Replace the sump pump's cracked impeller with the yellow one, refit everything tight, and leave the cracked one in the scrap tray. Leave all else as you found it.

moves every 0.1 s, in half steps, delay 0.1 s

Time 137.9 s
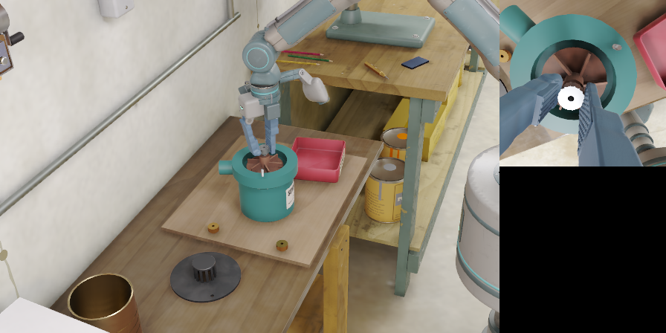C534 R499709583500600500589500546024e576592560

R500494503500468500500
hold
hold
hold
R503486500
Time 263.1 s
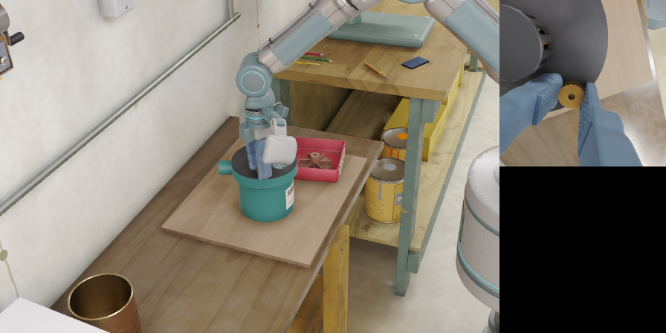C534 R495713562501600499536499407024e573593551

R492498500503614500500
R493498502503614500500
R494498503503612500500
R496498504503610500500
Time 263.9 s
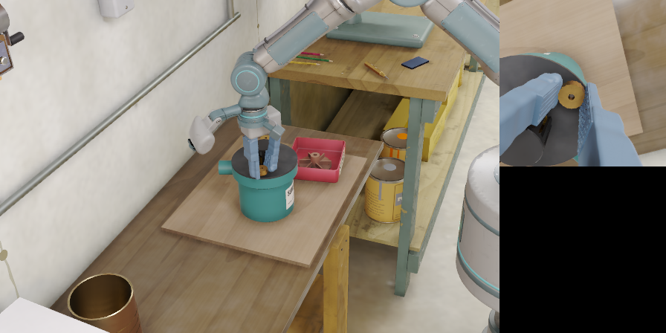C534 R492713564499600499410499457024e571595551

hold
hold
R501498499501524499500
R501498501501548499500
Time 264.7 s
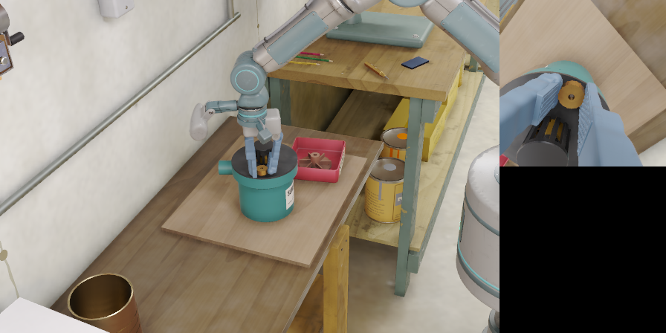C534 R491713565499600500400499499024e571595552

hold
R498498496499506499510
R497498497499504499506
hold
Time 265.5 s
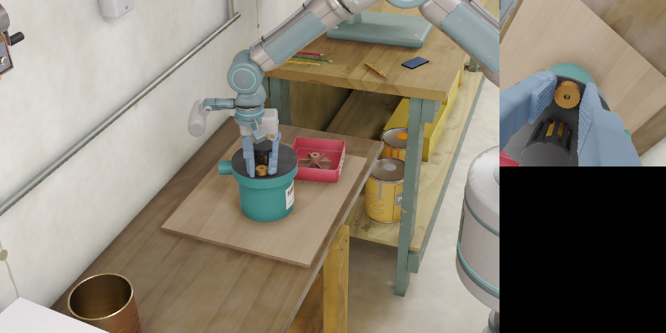C534 R491710565500600500400500506030e571595552

R501428501502496504530
R503418500504486514500
R506418500505476524500
R514426499507470531500
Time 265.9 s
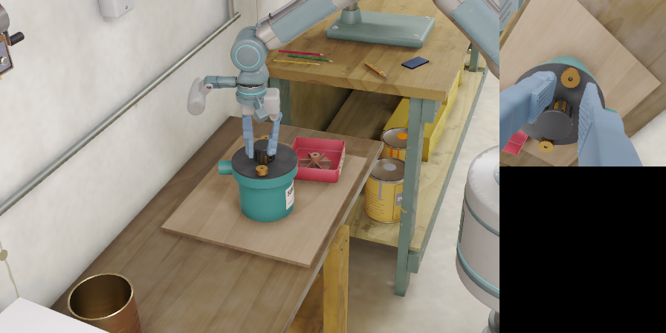C534 R491697565493600501400493500036e577589551

R523436499510470533500
R532450497512472532500
R541462494513474528500
R539480495510480519500
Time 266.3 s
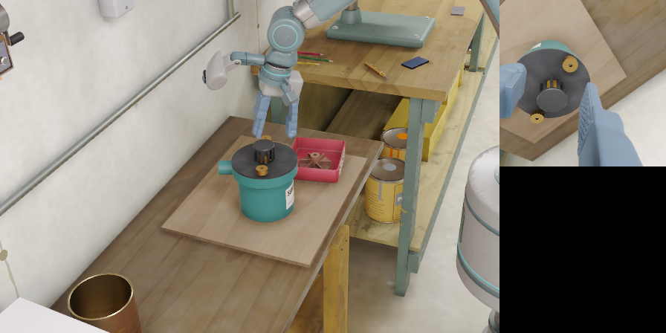C534 R495685564470595505407472478060e594576548

R531490496506486514500
R517498499
R508498500
hold
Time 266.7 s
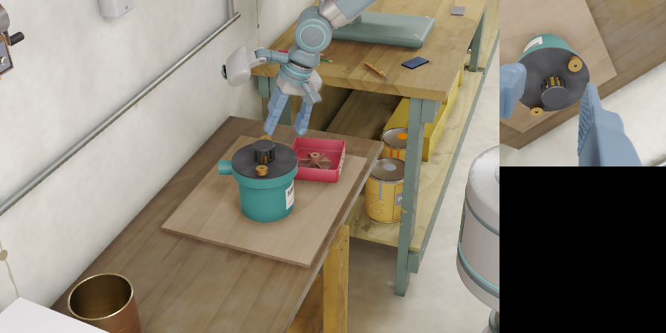C534 R500683563461592506412465469060e604571546

hold
hold
hold
hold
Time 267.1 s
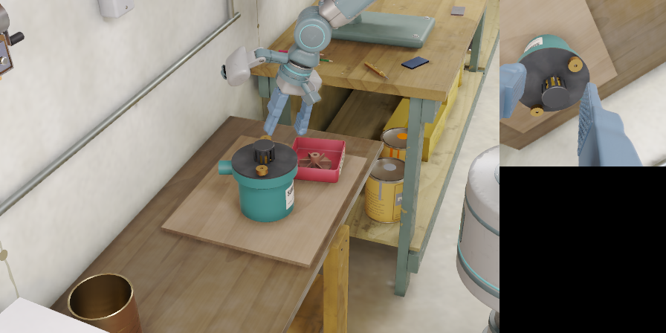C534 R500683563462592506412465469060e604571546

hold
hold
hold
hold
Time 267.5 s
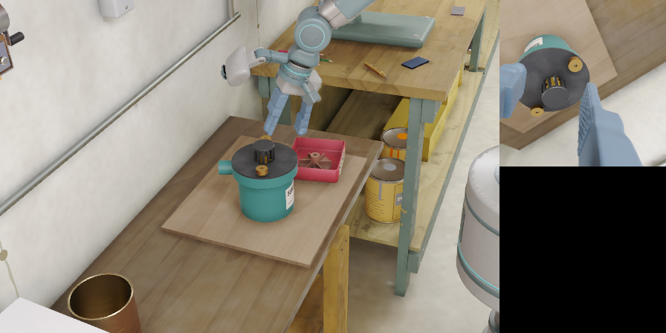C534 R500683563462592506412465469060e604571546

done
